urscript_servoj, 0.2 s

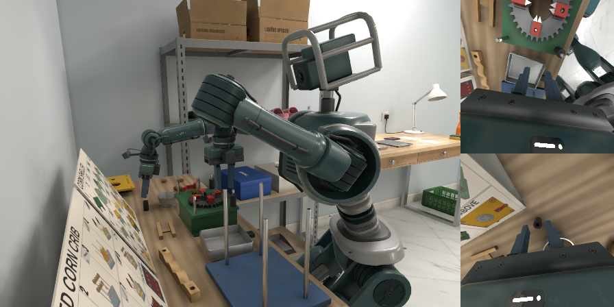R joints 98 13 -110 47 -75 72 18, 656 -136 72, 17 5 -98, 24 -97 0, 33. L joints 121 21 -103 116 -64 77 29, 331 31 163, 1 0 -100, -86 -50 -1, 30. Torso joints 303. Base. Camera 230 886 455, 9 -97 -22, -100 -9 -2
servoj([1.7019, 0.2337, -1.9201, 0.8171, -1.3089, 1.2559, 0.3065]) # right
rq_move(179) # right
servoj([2.1204, 0.3749, -1.7997, 2.0303, -1.1172, 1.3481, 0.5020]) # left
rq_move(186) # left
set_torso([0.303])
set_base([0.000, 0.000, 0.0000])

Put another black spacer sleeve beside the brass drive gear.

servoj([1.6614, 0.2167, -1.9317, 0.7967, -1.3259, 1.2248, 0.3140]) # right
set_base([0.000, 0.000, 0.0002])
